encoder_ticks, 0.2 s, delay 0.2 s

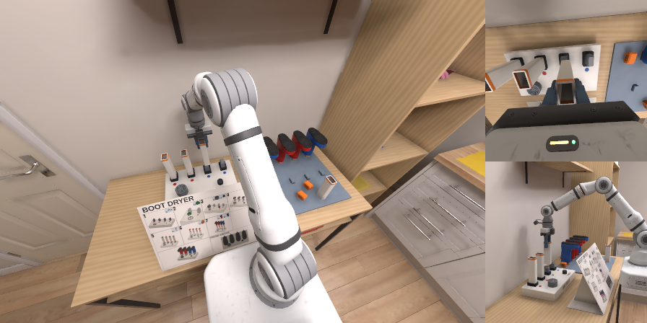R joints -13 35 86 0 59 13, 643 137 252, 0 0 -100, 0 -100 0, 30. Torso joints 581. Base. Head -17 47. Camera 1 128 792, 65 -20 -73, -29 -96 0
1898,2451,3024,2047,2719,2198,30,581,0,0,2048,1855,2583

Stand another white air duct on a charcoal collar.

1893,2465,3006,2049,2721,2201,25,581,0,0,2048,1855,2583
